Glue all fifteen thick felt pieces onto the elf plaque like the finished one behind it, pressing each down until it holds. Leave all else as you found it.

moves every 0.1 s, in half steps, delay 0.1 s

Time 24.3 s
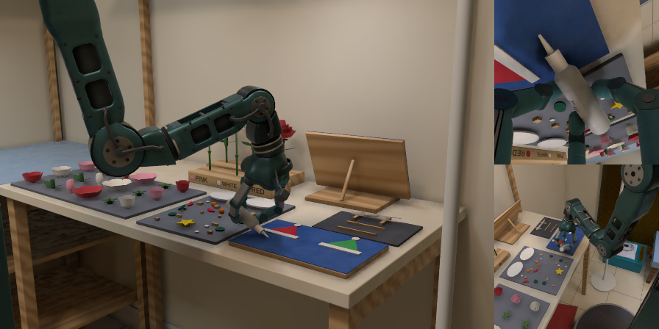C512 R497584512464589530409460511033t500476652i523513653m479512652e441541476

Rm507496497
Rt500503499i492495497m504497498
Rt500502500i493496498m503498499
Rt500501500i494496498m502499499
Ri494497498m501499499
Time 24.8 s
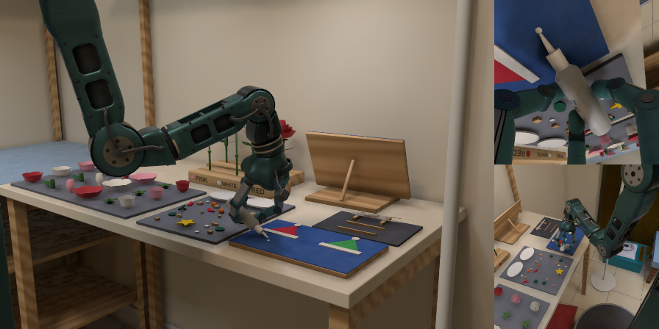C512 R497584512464589530409460511030t500478652i523513653m481511652e441541476

Rt500500499i495497499m501500500
Rt500499500i496498499m499500500
hold
Ri495497498m501500500
Rt500502499i494496497m502499499
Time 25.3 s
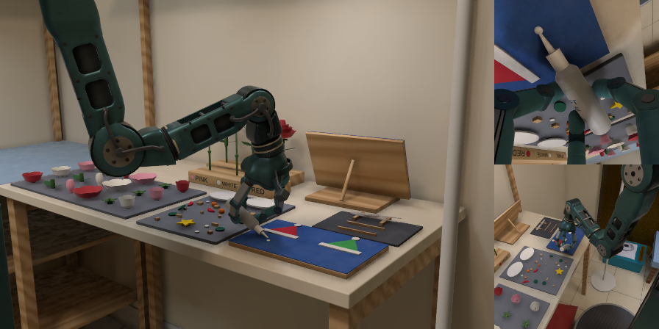C512 R497584512464589530409460511033t500476652i524514653m480511652e441541476

hold
hold
Rt500503499i492495497m504498498
Rt500504499i490494496m506497498
hold
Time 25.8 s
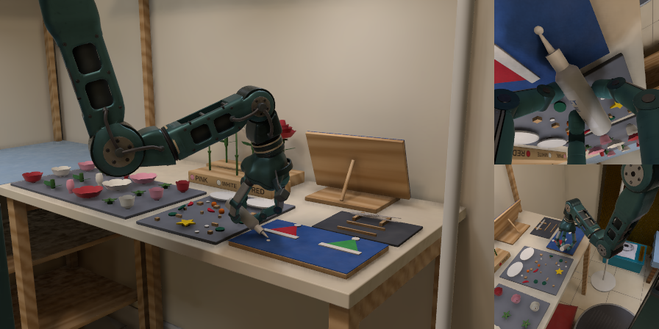C512 R497584512464589530409460511030t500478651i523513653m481511651e441541476

Ri490494496
Ri491495497
Rt500502499i492495497m503498499
Rt500501500i493496498m502499500
Rt500499500i495497498m501500500
Rm500500499
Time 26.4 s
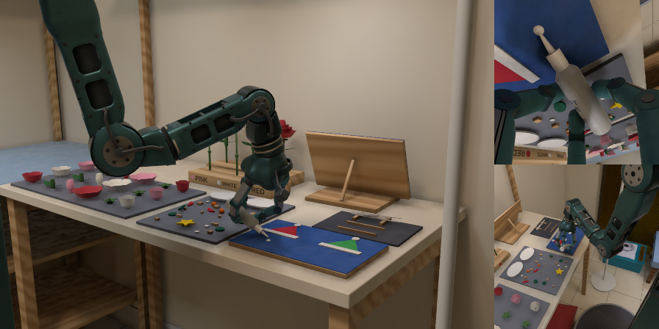C512 R497584512464589530409460511031t500478652i524514653m481511652e441541476

Rt500499500i496498499m499500500
hold
hold
hold
Rt500499500
hold
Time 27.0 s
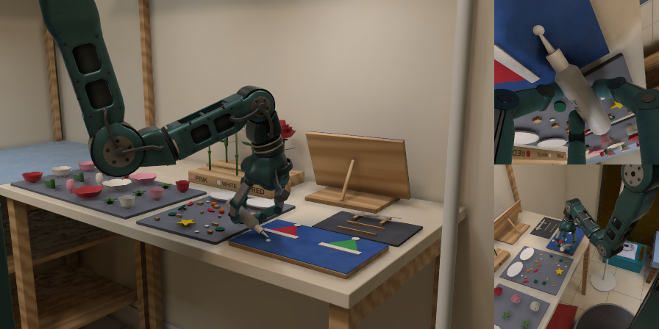C512 R497584512464589530409460511033t500477652i524514653m480511652e441541476

R503500497
R514494488
R530488476
R547484461
R559484451
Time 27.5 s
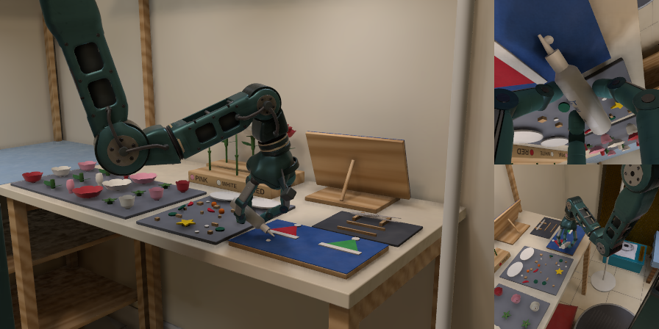C512 R503582507464588530409460511033t500476652i524514653m480511652e446540476

R566490445
R567498443
R567508443
R563514448501500498500
R549514460
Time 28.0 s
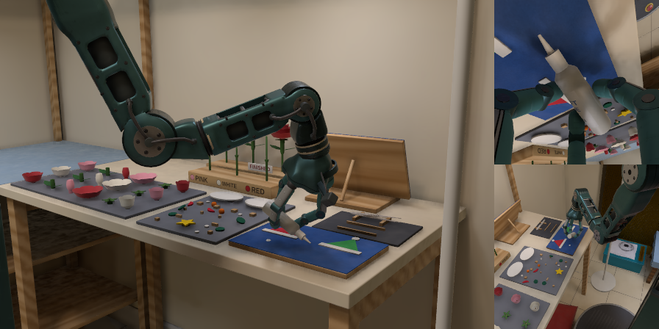C512 R521582492464588531409459511033t500476652i524514653m480511652e460535473

R533512473
R517506485
hold
hold
hold
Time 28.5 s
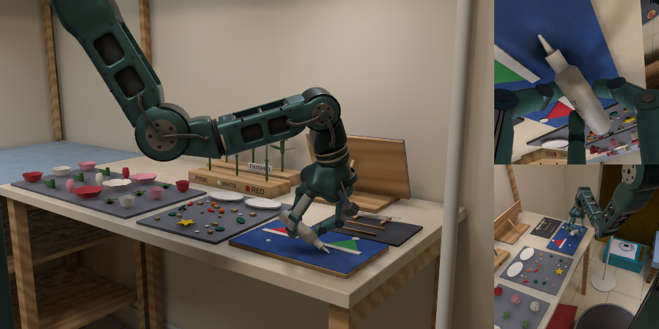C512 R524584489465588531409460511033t500476652i524514653m480511652e463534471

Rt500501500i495497498m501499499
Rt500505499i490494496m505497498
Rt500506498i489494495m507496497
hold
Ri490494496
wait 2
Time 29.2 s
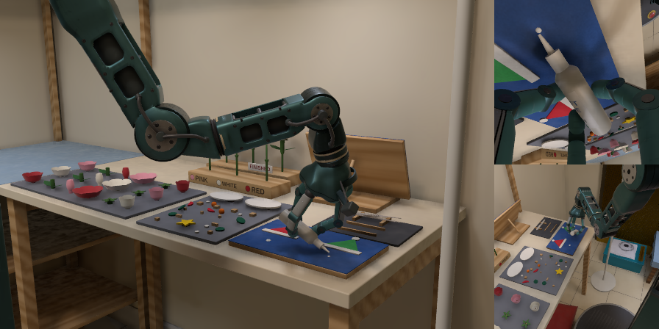C512 R524584489465588531409460511029t500479651i523513652m482510651e463534471

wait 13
Rt500502500i492496498m503498499
Rt500501500i494496498m502499499
Rt500499500i495497498m501500500
Ri495497498
Rt500499500i496497498m499500500
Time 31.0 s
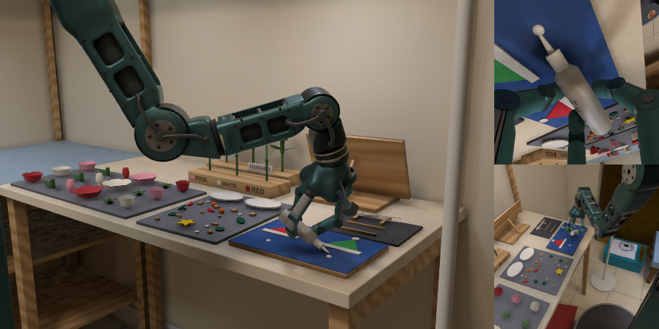C512 R524584489465588531409460511031t500477651i524514653m481511651e463534471

hold
hold
R500498500i496498499
R501484503
R503468508
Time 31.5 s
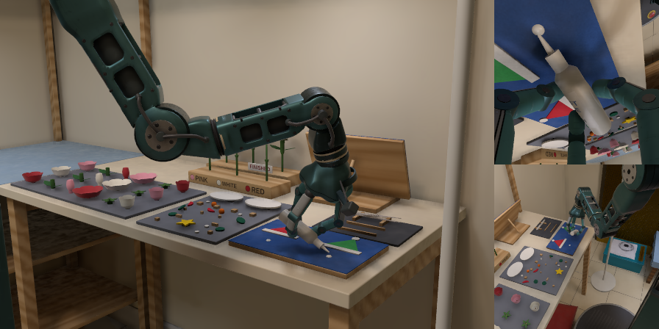C512 R524582490465588531409460511032t500477652i524514653m481511651e463534471

R513464527495500496500t500499501m499500501
R520470550491500490500
R530482573485500483500
R536496584482498480500
R538508592481498479500
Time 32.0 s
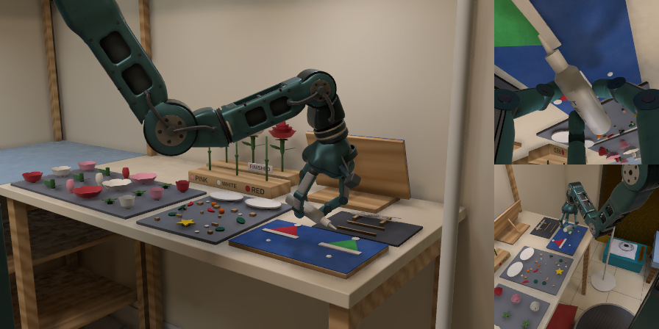C512 R531577503474594522405471514033t500476652i524514653m480512652e466532479

R538514592481498477500
R538516590481500477500
R537520587483500478500
R533522577484500480500
R527524565486498481500
